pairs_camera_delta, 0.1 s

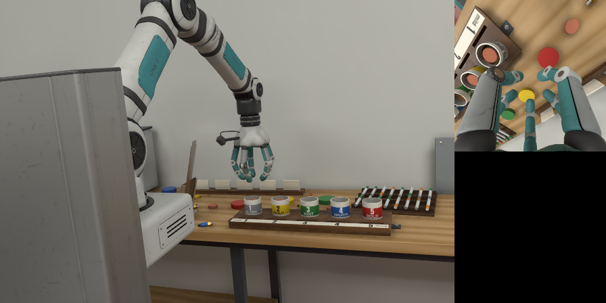R 81 70 1352, 9 98 17, 50 -19 84, 49, tips 0 -33 147, 31 -10 146, 19 26 147, -19 27 147, -31 -10 146. Base. Camera 427, -9 -98 -18

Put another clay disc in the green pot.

position x=-22 y=-5 z=+28 rotation rx=+0.9 ry=+9.0 rz=+1.9 grip=+1 thumb thumb_x=+0 thumb_y=+0 thumb_z=+0 index index_x=+0 index_y=+0 index_z=+0 middle middle_x=+0 middle_y=+0 middle_z=+0 ring ring_x=+0 ring_y=+0 ring_z=+0 little little_x=+0 little_y=+0 little_z=+0 | base forward=+0 left=+0 turn_left=+0.0
